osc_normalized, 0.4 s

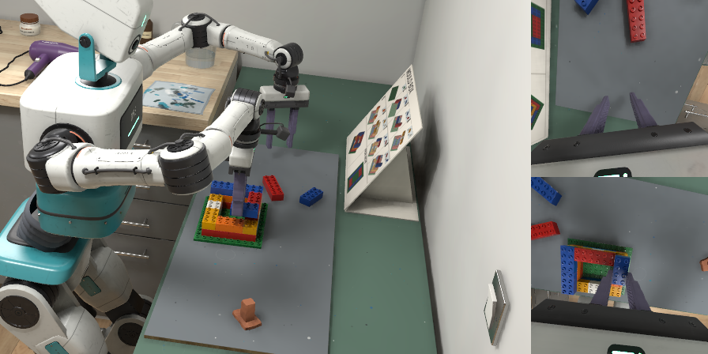R 406 -52 100, 0 0 -100, 1 -100 0, 30. L 475 364 61, 0 0 -100, -94 -34 0, 48. Base. Camera 517 -1508 1024, -3 87 -50, 99 9 9

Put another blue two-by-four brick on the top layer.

[-0.001, 0.000, -0.011, 0.000, 0.000, 0.000, 0.68, 0.000, 0.000, 0.000, 0.000, 0.000, 0.000, 0.25, 0.000, 0.000, 0.000]
